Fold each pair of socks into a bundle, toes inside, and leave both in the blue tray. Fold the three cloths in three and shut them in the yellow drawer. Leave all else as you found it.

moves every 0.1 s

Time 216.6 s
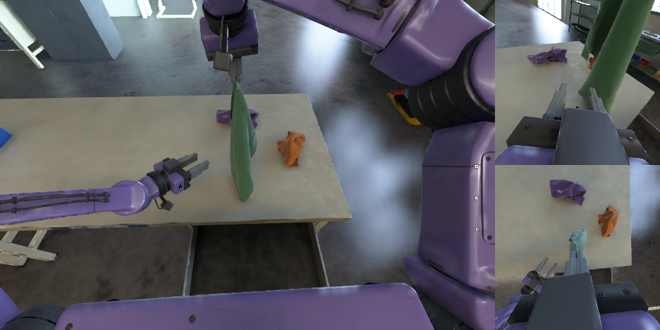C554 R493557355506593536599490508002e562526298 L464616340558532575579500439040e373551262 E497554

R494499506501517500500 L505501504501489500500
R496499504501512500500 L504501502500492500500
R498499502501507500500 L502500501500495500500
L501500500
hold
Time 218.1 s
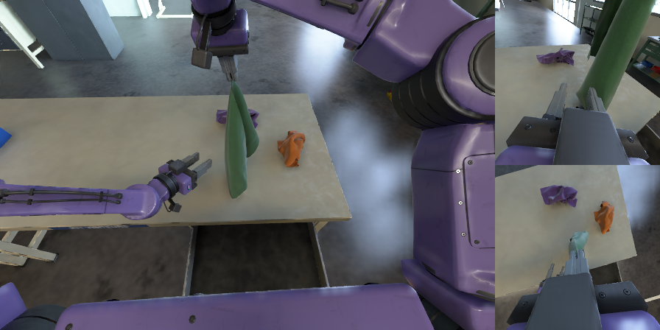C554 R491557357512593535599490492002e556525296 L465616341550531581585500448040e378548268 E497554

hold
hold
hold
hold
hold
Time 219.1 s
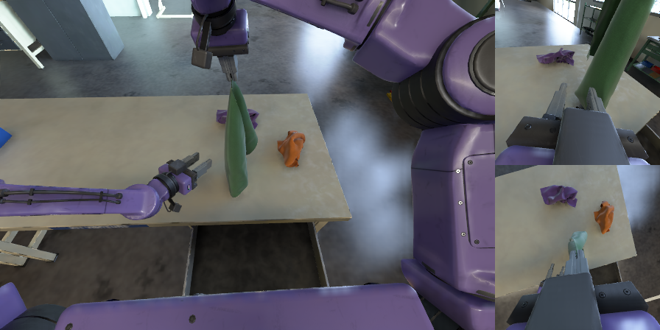C554 R491557357512593535599490492002e556525296 L465616341550531581585500448040e378548268 E497554

hold
hold
hold
hold
hold
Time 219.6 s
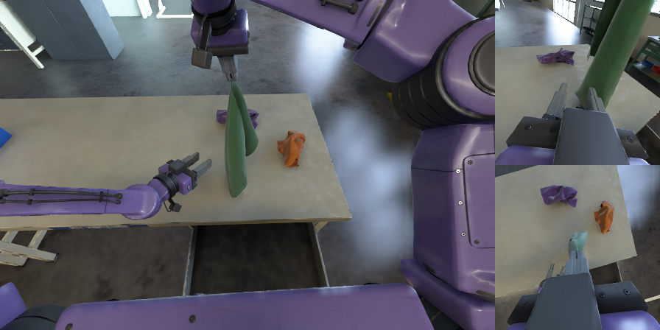C554 R491557357512593535599490492002e556525296 L465616341550531581585500448040e378548268 E497554

hold
hold
hold
hold
hold
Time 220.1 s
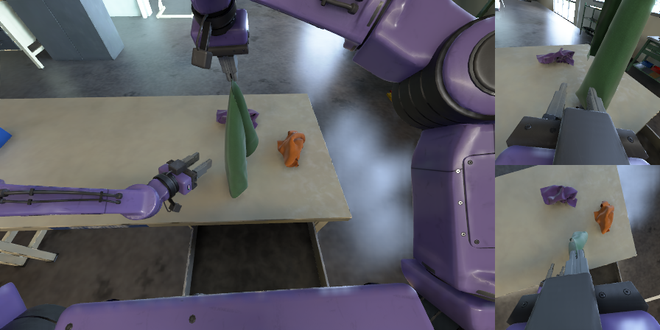C554 R491557357512593535599490492002e556525296 L465616341550531581585500448040e378548268 E497554

hold
hold
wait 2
Le505492504
Le512483508
Le519474512
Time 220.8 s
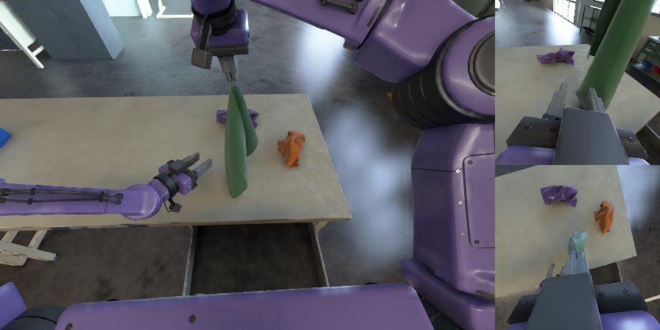C554 R491557357512593536599490492002e556525296 L466616341550531581585500447040e379547269 E497554

Le524470514
R501499500500499500500 L501498500500501500500e520475510
R500499500500496500500 L500497500501503499500e510485503
R500500500500491500500 L500494500502506499500e501492495
R499500500500486500500 L500491500502509498500e493499489
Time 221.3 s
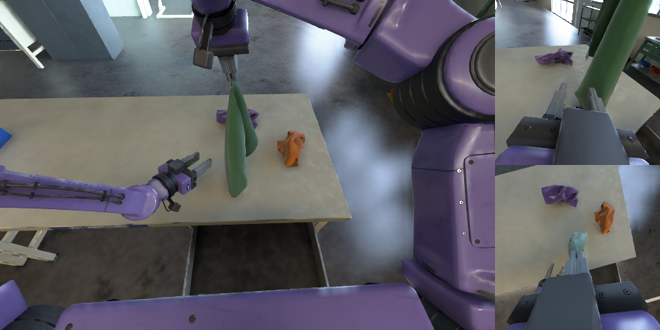C554 R491557357511593536599490496002e556525297 L465616341552530580584500445040e384539272 E497554

R500500500500483500500 L500490500502511498500e487504484
R500500500500481500500 L501489499502513498500
R501500500500481501500 L501489498502513498500
R500500500500480500500 L500488498503513498500
R500499500500480500500 L500488499503513498500
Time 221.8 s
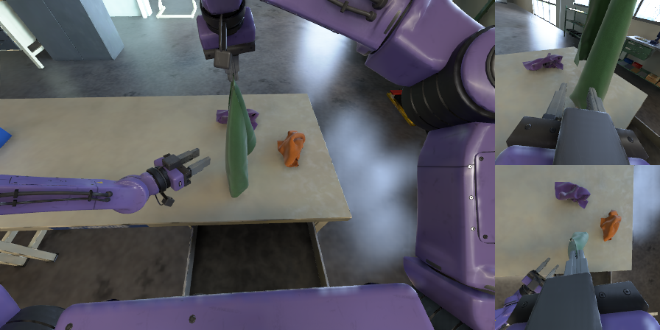C554 R491557357502593537598491519002e562528299 L466611340565526571574499433040e378542265 E497554

R500500500500479500500 L500488499503514498500
R500499500500480500500e513512507 L499489499502513498500
R500500500500482500500 L499490499502512498500
R500500500500485500500 L499492499502510498500e495507493
R500500499500487500500 L500494499501508499500e500499499
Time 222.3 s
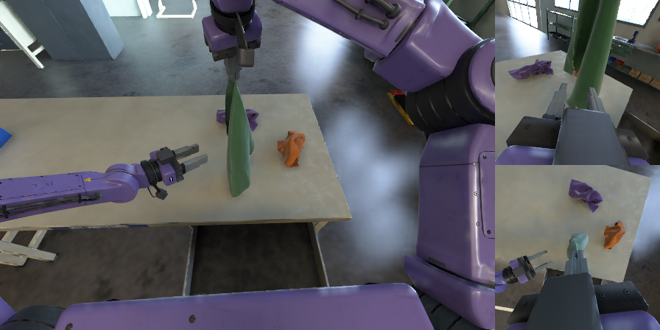C554 R491557357493593537590490543002e567531301 L466607340577522560562500421040e373549258 E497554

R500500499500491500500 L500496499501506499500
hold
hold
hold
hold
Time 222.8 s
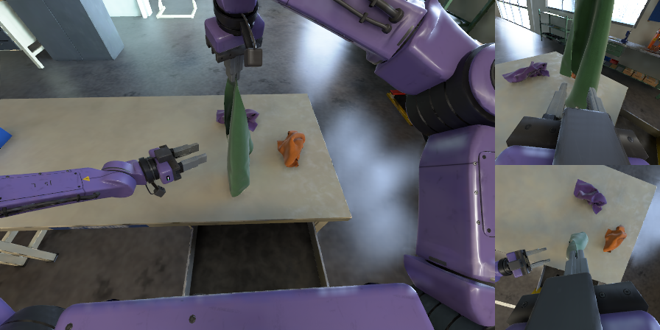C554 R491557357490593536586490550002e568533302 L466606340580521557558500418040e373548259 E497554

hold
hold
hold
hold
hold
